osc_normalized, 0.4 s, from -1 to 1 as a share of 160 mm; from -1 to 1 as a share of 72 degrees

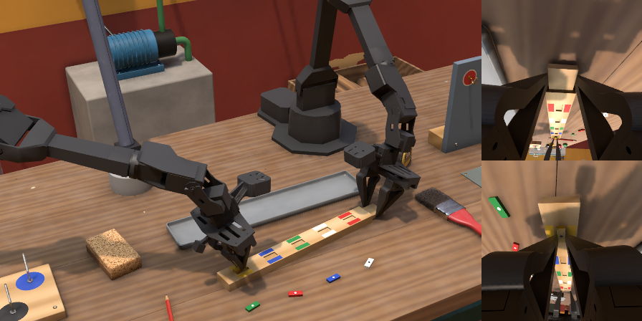R 407 28 34, 9 33 -94, -99 -3 -10, 9. L 399 349 17, 2 -32 -95, 100 5 0, 31. Camera 1192 -446 781, -74 45 -51, 54 84 -3

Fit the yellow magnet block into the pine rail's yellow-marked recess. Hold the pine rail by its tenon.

[0.006, 0.015, -0.004, 0.036, 0.033, -0.001, 1.00, 0.000, 0.000, 0.000, 0.000, -0.001, -0.003, 0.35]
